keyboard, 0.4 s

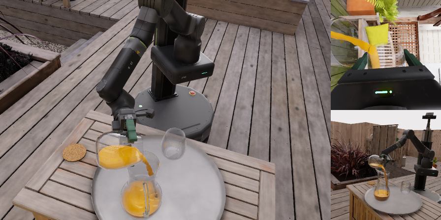R -48 580 488, 25 0 -97, 6 -100 1, 100. Camera 1362, 5 65 76, 100 -8 0

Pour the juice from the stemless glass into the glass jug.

> d10 f1 w3 k3 j10 x10
